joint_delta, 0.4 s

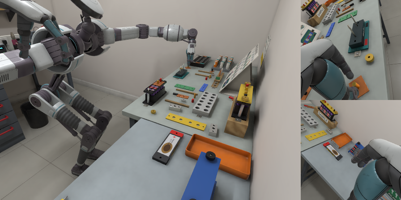R joints 147 112 -54 126 -72 102 -162, 340 -542 1161, 1 0 -100, 100 1 1, 119, tips 21 -14 152, 30 130 154, 6 130 155. L joints 127 64 -92 63 128 -84 -85, 778 559 843, 0 0 -100, -16 99 0, 10, tips 21 -37 153, 23 -80 155, 9 -54 93. Torso joints 270. Base. Camera 733 -971 1296, -16 86 -49, 98 20 2

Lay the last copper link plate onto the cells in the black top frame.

Rt500500500i500500500 L485499504499500510492501t500500500i500501500m500500500 B500500500
